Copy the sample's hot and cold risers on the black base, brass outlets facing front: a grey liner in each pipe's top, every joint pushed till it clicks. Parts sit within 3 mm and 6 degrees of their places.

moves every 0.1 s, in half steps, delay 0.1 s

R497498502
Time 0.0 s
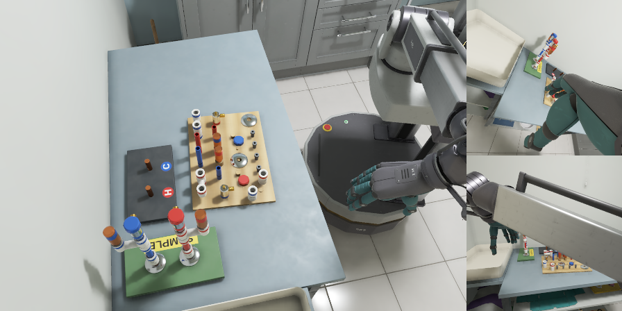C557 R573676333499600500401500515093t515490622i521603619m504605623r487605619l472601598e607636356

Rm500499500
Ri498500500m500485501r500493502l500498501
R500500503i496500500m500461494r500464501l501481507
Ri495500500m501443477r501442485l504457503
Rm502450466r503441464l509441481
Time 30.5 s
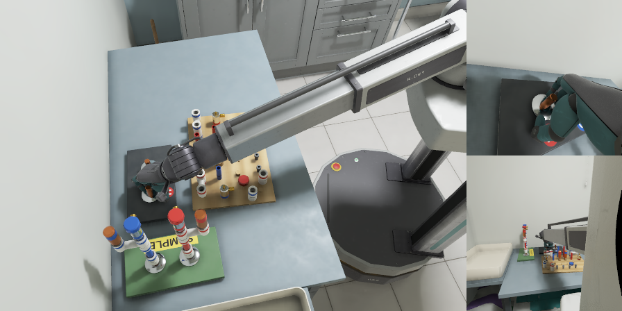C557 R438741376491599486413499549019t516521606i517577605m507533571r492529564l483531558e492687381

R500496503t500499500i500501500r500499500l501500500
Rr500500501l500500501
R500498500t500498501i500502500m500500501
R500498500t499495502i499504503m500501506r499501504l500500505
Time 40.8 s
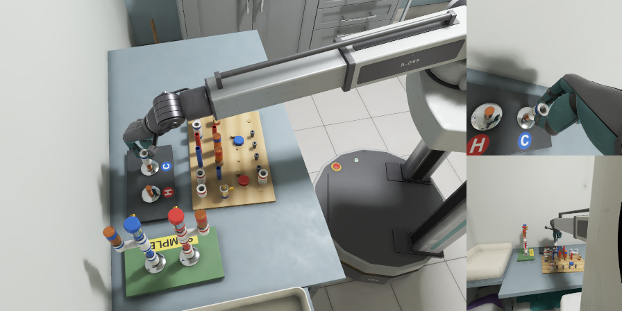C557 R433720399501600497405502532017t515529622i524560622m506561623r492529564l483531557e485668401

R500522500m499483492
R500520500
R500518503t504530486i498483494m498484492
R500516503t503524490i499487496m498488494l501500500
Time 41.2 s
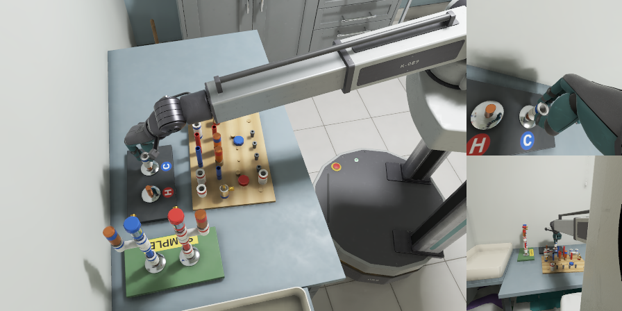C557 R433724399501600497405502532017t515529622i523560622m508561623r492529564l483531557e485672401

R500518503t504528489i498485496m498486494
R498520501t504532486i497485495m499486493
R498522501t505534484i496483494m499484493
R498524501t504534484m499483492
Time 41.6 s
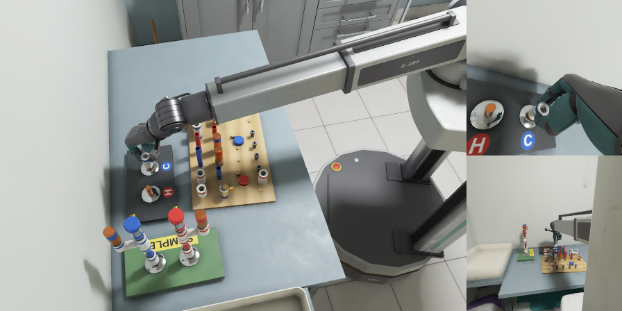C557 R433725399500600497405501532016t515529621i525560622m507561622r492529564l483531556e485672401

R500524503
R501524502
R500526500
hold
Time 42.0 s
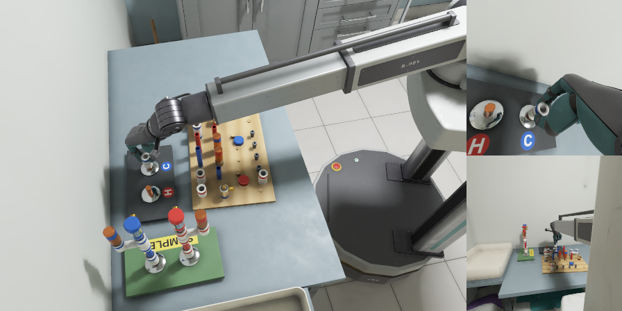C557 R433725399500600497405501532017t515528621i524559622m509560622r492529564l483531556e485673401

hold
R500512500t503527489i497487496m497488494
R500500500t501510498i499496499m499496499
R500500500t500499500i501500500m501500500r500500501l500500501
R500500500i500501500m501501500r500500501l500500501
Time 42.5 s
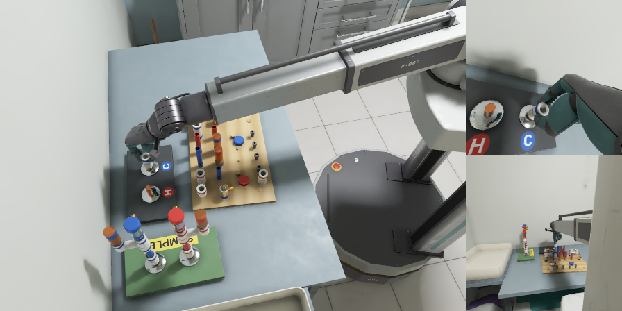C557 R433725399501600497405502532019t515527622i524560622m508561622r492529564l483531556e485672401

Rt500500499r500500499l501500500
R500498500t500500499i499501500m500501500r500500499l500500499
R501482502t500498500i500503500m501502500
R507464499500498500500t500495500i500509500m500509500r500500503l500500504
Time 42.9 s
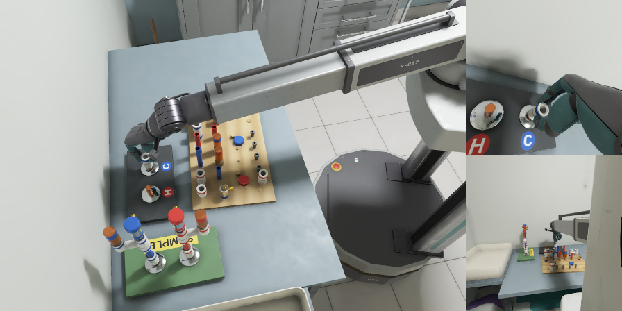C557 R433724399501600497405502532023t515525621i524562623m509563623r492529564l482531556e485671401

R529458498500486500500t500495500i500510500m500511499l500500505
R553462496500474500500t500498500m497509499r499501509l500501509
R568476495500466500500i500504500m497503500r499501506l501500507
R571486493500464500500t500501501l500501507
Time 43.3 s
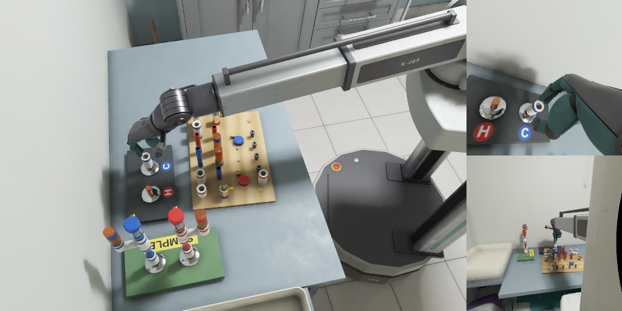C557 R441716398501600497402501520037t515521621i524572623m508574622r492529571l482531563e495664403

R571490493500464500500m499499501r500501503l500501506
R571490493500464500500r500501503
R571492493497464500500m500499500r500501503
R572496492499464498500r500501502l500501502
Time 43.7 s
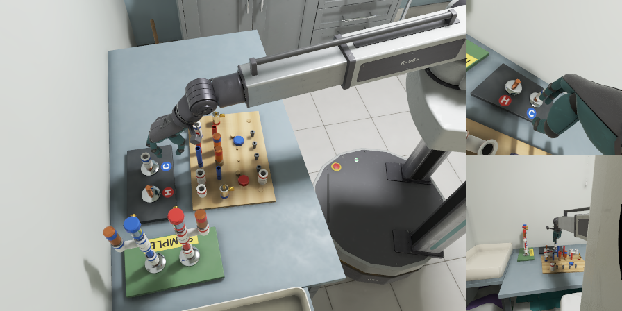C557 R456714396501600499400500493037t515522622i524573623m506574623r492531576l482532569e510663408

R571500493500464500500
R571502493500464500500
R569504494499464498500
R571506493499464498500
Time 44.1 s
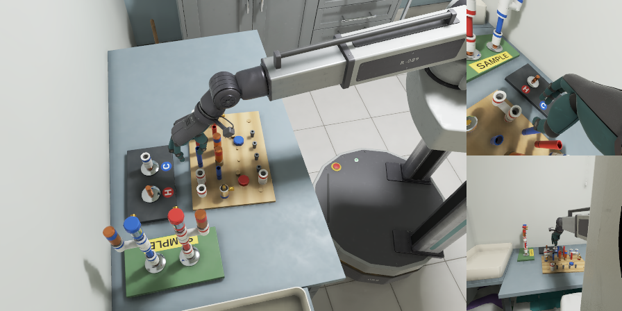C557 R472714394500600499405500468036t515522622i524573623m506573623r492532578l482532570e522663412

R571508493499464498500
R572510494499464498500
R572510494499464498500
R571510493499464498500
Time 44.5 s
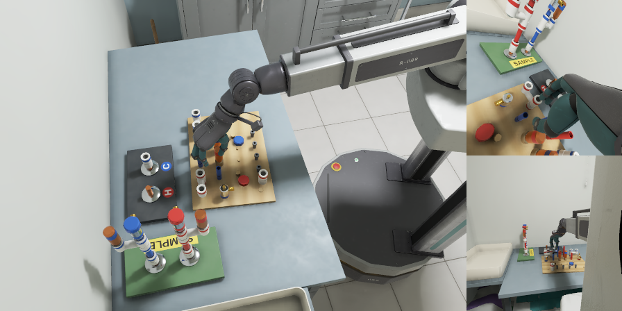C557 R487716392500600499417500444036t515522622i524573623m506573623r492532578l482532570e534664416

R569510494500464500500
R571510493500464500500
R571510493500464497500
R571512493500464497500
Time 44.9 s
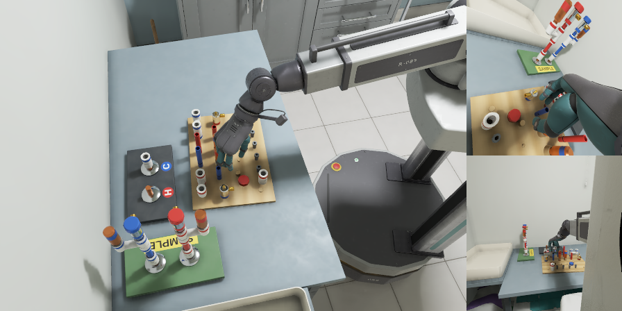C557 R502718390499600500435500424036t515522622i524573623m506573623r492532578l482532570e543665418

R571512493499464498500
R566514494499466498500
R545524495500476497500
R524532499500486497500
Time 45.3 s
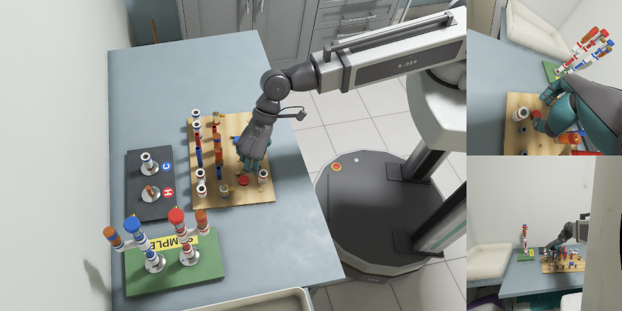C557 R517721388499600501455500411036t515522622i524573623m506573623r492532578l482532570e551668419

R510524500
hold
hold
hold
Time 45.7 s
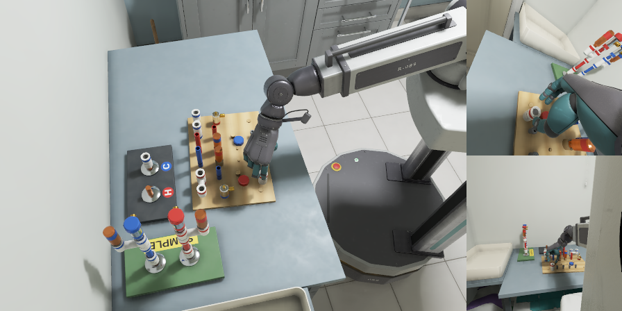C557 R519725387500600501459501409036t515522622i524573623m506573623r492532578l482532570e551670419

R498518504
R497536502498498501500
R497538502
R498528501
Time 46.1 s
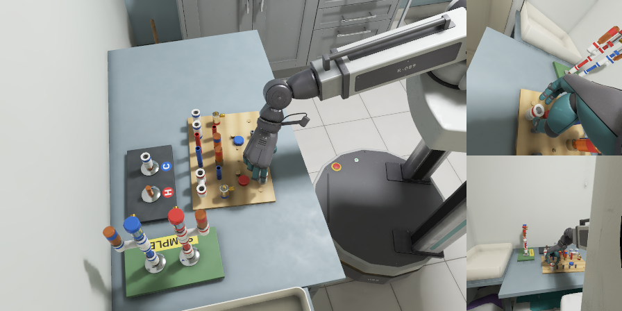C557 R519730387500600500460500409036t515522622i524573623m506573623r492532578l482532570e550675419

R500514503
R500504503
hold
hold
R498500501t500504499i500499500m500497500
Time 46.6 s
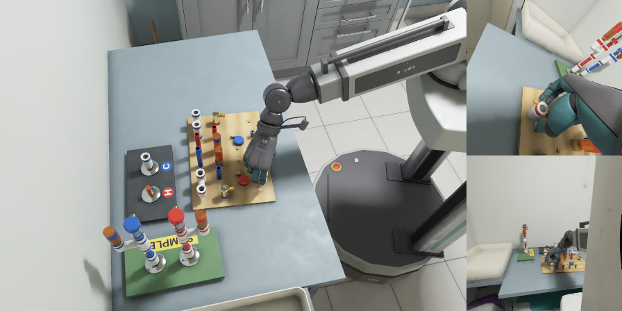C557 R519732388500600500460500409036t515522622i524573623m506573623r492532578l482532570e551677419

R498502501t500506499i500497500m500496500
Rt500505500m500496500
Rt500504500i500498500m500496500
Rt500503500i500497500m500496500
Rt500504500m500496500
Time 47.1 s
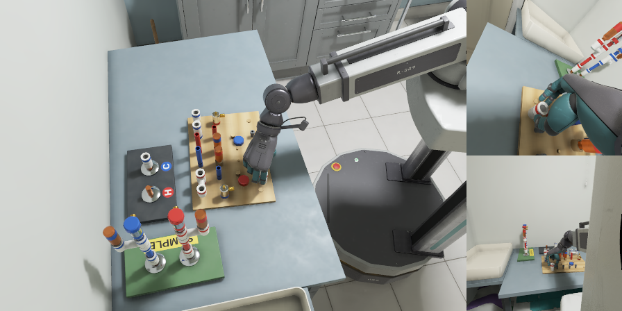C557 R519733387500600500460500409026t515528622i524570623m506568623r492532578l482532570e551677419

Ri500498500m500496500
Rt500499500i500498500m500498500
Ri500498500m500501500
Ri500497501m500501500
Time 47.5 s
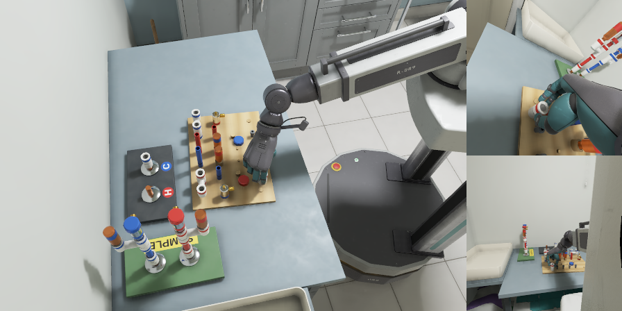C557 R519733387500600500460500409023t515528622i524567623m506565623r492532578l482532570e551677419

hold
Ri500496500
Ri500493499
Rt500501500i500498500m500499500
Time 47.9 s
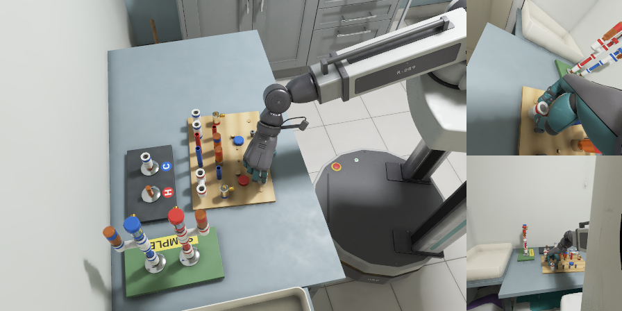C557 R519733387500600500460500409023t515527622i524564623m506566623r492532578l482532570e551677419

Rt501508498i499498500m500496499r500499498l501500499
Rt501513496i499497499m500494498r500499496l502499496
Rt501511497i499495499
Rt501511497i499493499m500495498r500499496l502499496
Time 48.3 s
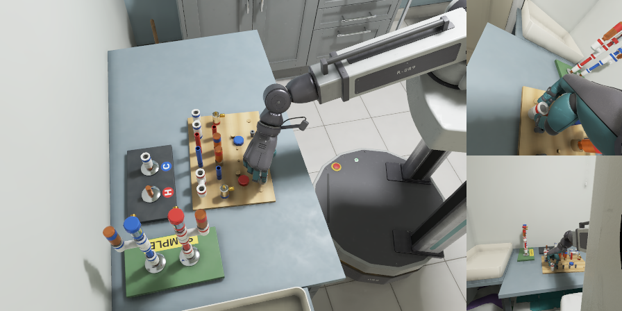C557 R519733387500600500460500409019t515530621i524563623m506564623r492531576l482532568e551677419

Rt502513496i498491498m500494497r500499496l501499496
Rr500499496l501499496
Rr500499496l501499496
Rm499495498r500499496l501500496
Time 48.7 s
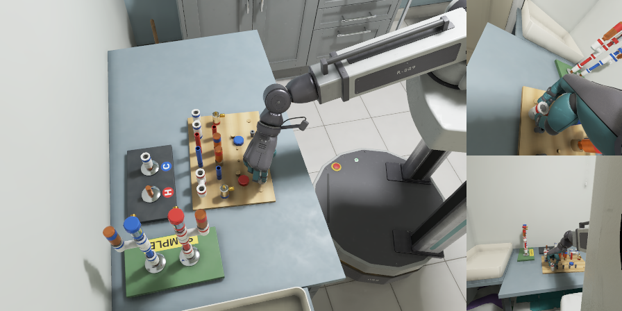C557 R519733387500600500460500409018t515530621i523563623m507563622r492530571l483530563e551677419

Rr500499496
R497496502t502515495m500494498r500499496l500500498
R494476502499502498500t502516495i499491498r500500496l500501498
R483456501499506498500m500493498r500500496
